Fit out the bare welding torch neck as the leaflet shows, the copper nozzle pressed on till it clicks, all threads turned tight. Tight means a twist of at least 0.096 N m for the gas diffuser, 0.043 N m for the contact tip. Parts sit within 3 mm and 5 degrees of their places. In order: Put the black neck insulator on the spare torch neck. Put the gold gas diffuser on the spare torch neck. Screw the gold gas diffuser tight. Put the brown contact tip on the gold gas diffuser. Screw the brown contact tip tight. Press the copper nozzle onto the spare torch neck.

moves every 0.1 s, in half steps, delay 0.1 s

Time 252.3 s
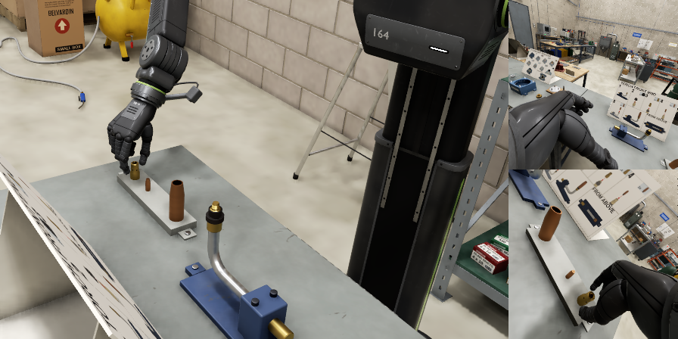C529 R456630481500600500448500414017t513518604i513559605m505537562r492533555l482533550e470549566 L599540410425563518519494598080t513510603i518411604m503411605r489410602l476412586e699524466

Rt500503500m500500501
Rt500504500i500496500l500500501
Rt500504500i500496500
Rt500504500i500496500
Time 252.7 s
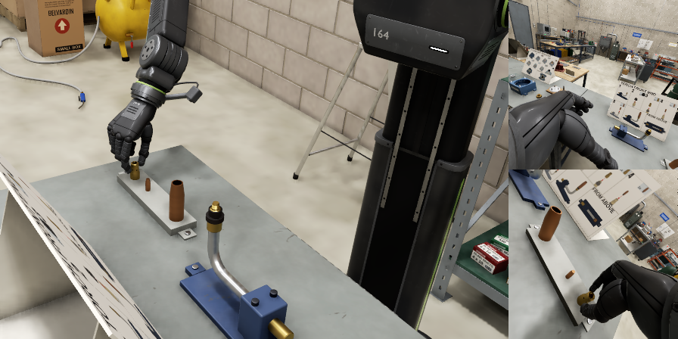C529 R456630481500600500448500414011t513523604i513555605m505537562r492534556l482533550e470549566 L599540410425563518519494598080t513510603i518411604m503411605r489410602l476412586e699524466

Rt500504500i500496500
Rt500504500i501496500
Rt500504500i501496500
Rt500502500i500501500
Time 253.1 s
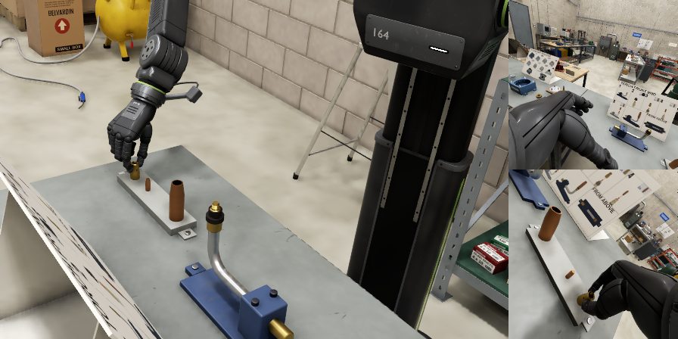C529 R456630481500600500448500414005t513527605i513552606m505537563r492534556l482533550e470549566 L599540410425563518519494598080t513510603i518411604m503411605r489410602l476412586e699524466

Rt500504499i500496499m500500499r500500499l501500499
R499496502t501507497i501492497m500500497r500500497l501500498
R499480502
R499458502t500507498i501492498m500500497l500500498
R502428501m500500497r500500498l500500498
R506404495r500500498
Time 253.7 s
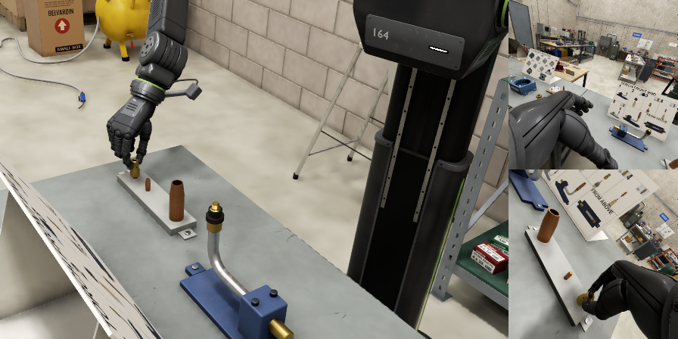C529 R455627481499600500448500414003t513528604i513550605m505537559r492534553l482533548e470547568 L599540410425563518519494598080t513510603i518411604m503411605r489410602l476412586e700524466

R514388481t501508498m500500497r500500498l501500498
R526386462e500454487
R540400435501500498500m500500497r500500498l500501498
R552420413
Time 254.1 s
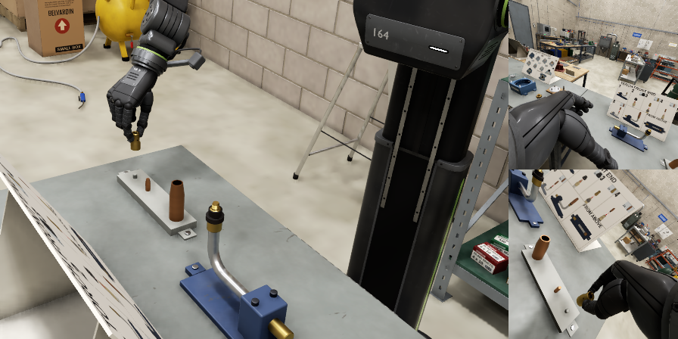C529 R457611478499600500448500414003t513528604i513550605m506537556r492534551l483533546e471542569 L599540410425563518519494598080t513510603i518411604m503411605r489410602l476412586e699524466

R561440397
R567454390r500501499l500501499
R570462387
R570466387
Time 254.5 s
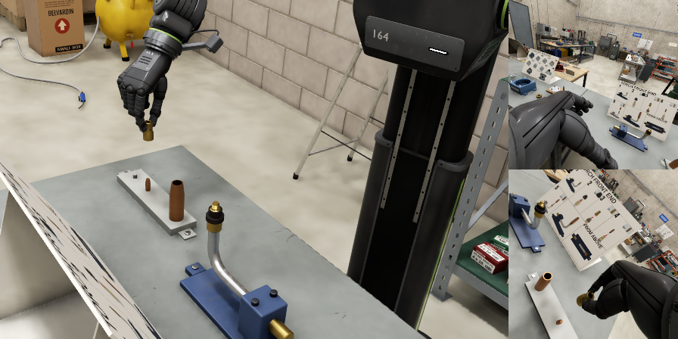C529 R466600463500600501448501414003t513528604i513550605m506537554r492534549l482534545e470536555 L599541410425563518519494598080t513510603i518411604m503411605r489410602l476412586e699525466

R571466385
R571466385
R570464387e539478380
R570464387
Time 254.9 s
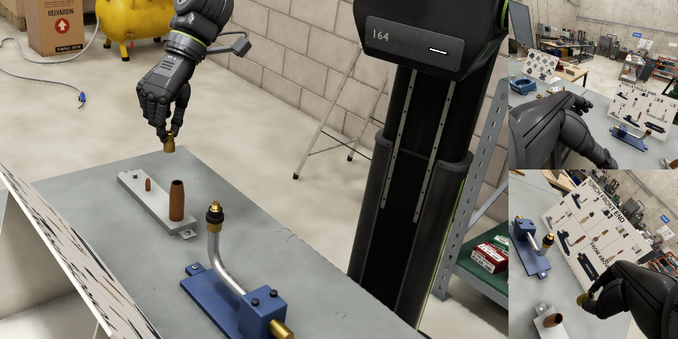C529 R478594441500600501448501414003t513528604i513550605m506537554r492535549l482535544e474533531 L599540410425563518519494598080t513510603i518411604m503411605r489410602l476412586e699525466

R568464387
R568470389
R564482396
R555498410
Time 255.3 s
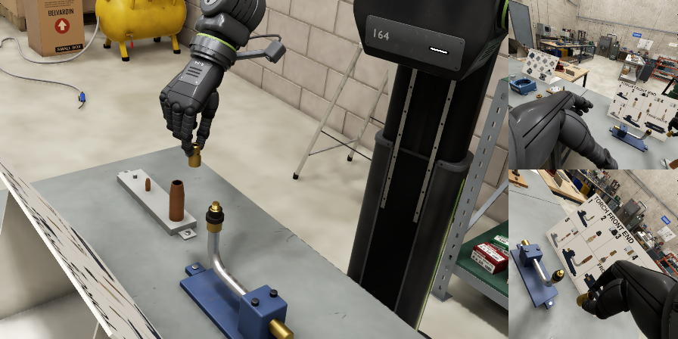C529 R488589425500600501448501414003t513528604i513550605m506537554r492535549l482535544e481531517 L599540410425563518519494598080t513510603i518411604m503411605r489410602l476412586e700524466

R539516438
R520530468
R505526489
hold
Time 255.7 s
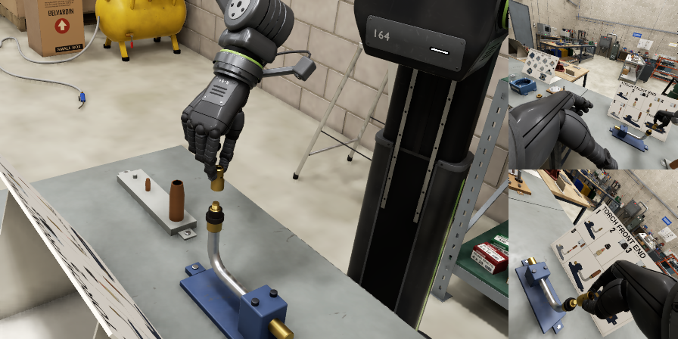C529 R496591412500600501448501414003t513528604i513550605m506537554r492535549l482535544e489533505 L600541409425563518519494598080t513510603i518411604m503411605r489410602l476412586e700524466

R499506504
hold
hold
hold
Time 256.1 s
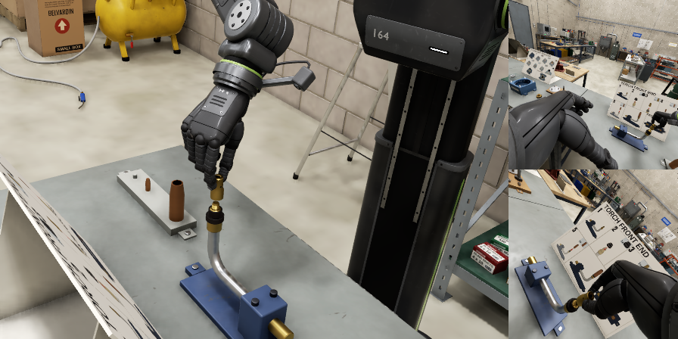C529 R496593412500600501448501414003t513528604i513550605m506537554r492535549l482535544e489534504 L599540410425563518519494598080t513510603i518411604m503411605r489410602l476412586e700524466

hold
R497502503
R497506503
R497508503
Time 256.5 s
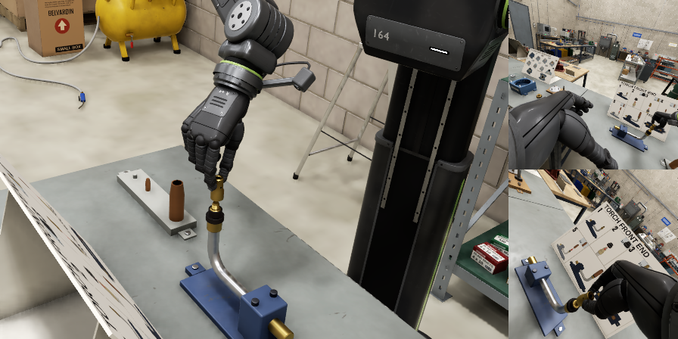C529 R496594412500600501448501414003t513528604i513550605m506537554r492535549l482535544e489534504 L599540410425563518519494598080t513510603i518411604m503411605r489410602l476412586e700524466

R499508504
R499508504
R499508504
R499510504
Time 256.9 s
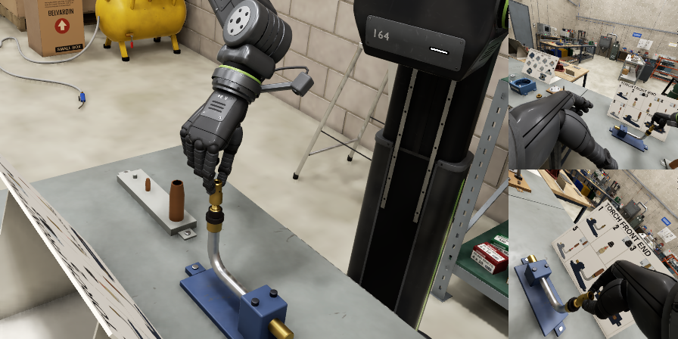C529 R495595412500600501448501414003t513528604i513550605m506537554r492535549l482535544e489535504 L599541410425563518519494598080t513510603i518411604m503411605r489410602l476412586e700524466

R499510504
R501510502
R499498502
hold
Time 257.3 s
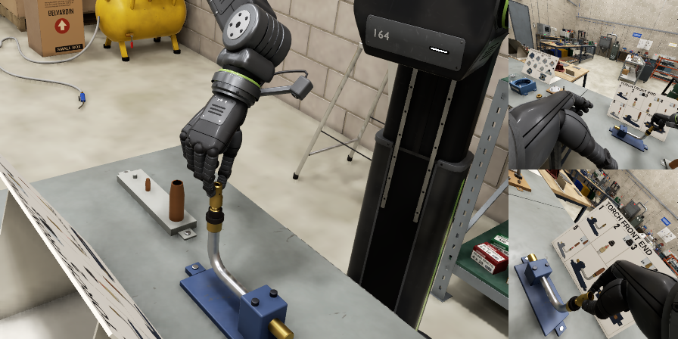C529 R495596412500600500448500414003t513527604i513549605m506537554r492535549l482535544e489536504 L600540410425563518519494598080t513510603i518411604m503411605r489410602l476412586e700524466

R499496502
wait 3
Rt501505498i501495498m500500501r500500501l500500501
Rt500497500i500503500m500500502r500500502
Rt499495500i501505500l500500502
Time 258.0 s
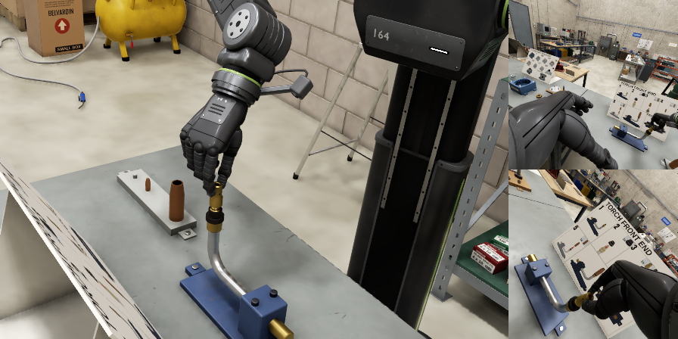C529 R495596412500600501448501414003t513527604i513549605m506537554r492535549l482535544e489536504 L599540410425563518519494598080t513510603i518411604m503411605r489410602l476412586e700524466

Rt496497500i504504500m500500502r500500502
Rt492500500i508500500m500500502
Rt490504500i510496500m500500502r500499502l501499501
Rt492506500i507494500m500500502
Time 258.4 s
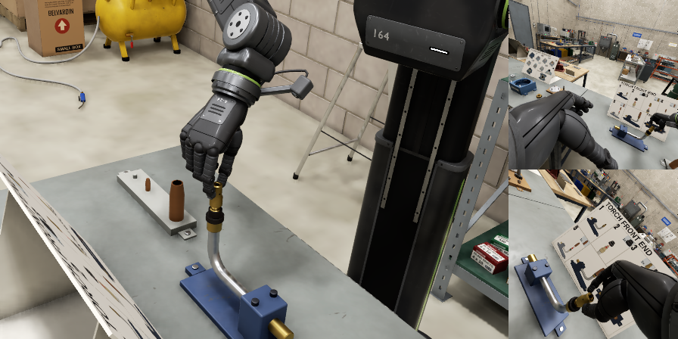C529 R496596412500600501448501414009t509523604i518553605m506537557r492535552l482535546e489536504 L600541410425563518519494598080t513510603i518411604m503411605r489410602l476412586e700524466

Rt498507500i502494500l500500501
Rt504508499i497492498r500500501l500500501
Rt507509499i494491498m500500501
Rt508505499
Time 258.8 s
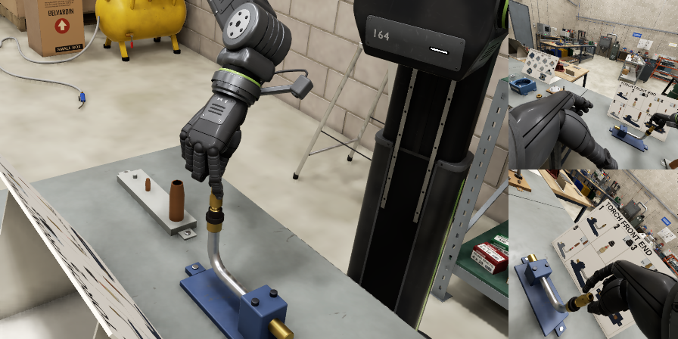C529 R495596412500600501448501414000t503530604i523546605m506537559r492534553l482534547e489536504 L599540410425563518519494598080t513510603i518411604m503411605r489410602l476412586e700524466

Ri496495498r500500501
hold
Rt508505499i497495497l500500501
hold
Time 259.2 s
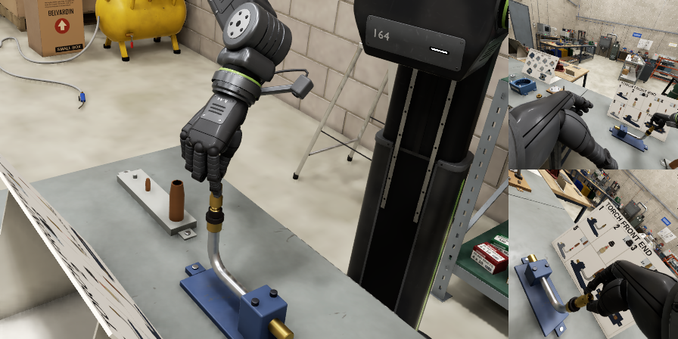C529 R496596412500600501448501414000t505530604i519546605m506537560r492534554l482534548e489536504 L600541410425563518519494598080t513510603i518411604m503411605r489410602l476412586e700524466

Rt509506498i497494497
Rt509507498i497494498
Ri497493497
Rm500500501
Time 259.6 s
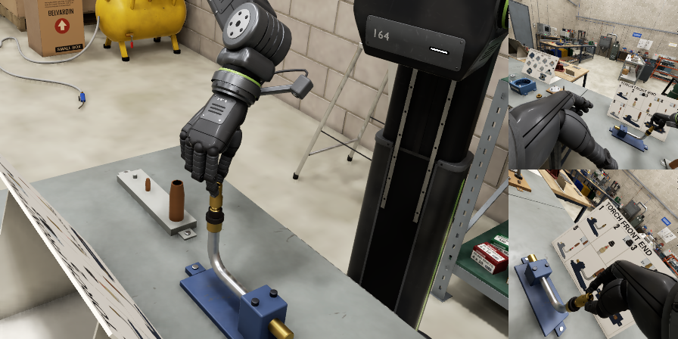C529 R495596412500600501448501414002t508528605i516548605m506537560r492534554l482534549e489536504 L599541410425563518519494598080t513510603i518411604m503411605r489410602l476412586e700524466

Rt504499500i498501500
Rt503497499i499504500
Rt502496499i499505500
Rt499497500i502504500
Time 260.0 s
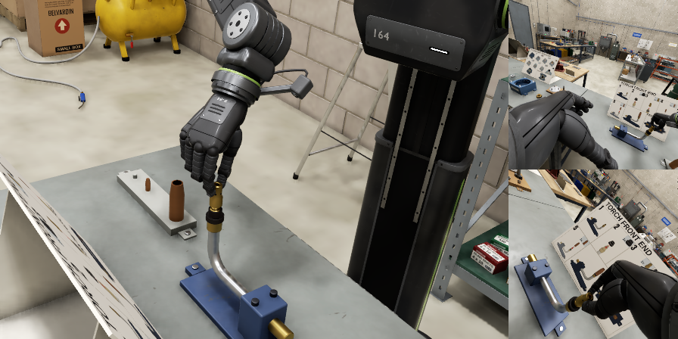C529 R495596412500600501448501414005t512525605i513550605m506537561r492534554l482534549e489536504 L599541410425563518519494598080t513510603i518411604m503411605r489410602l476412586e700524466

Rt493499500i506501500
Rt490503500i510497500
Rt489506500i509495500
Rt495507500i505494500
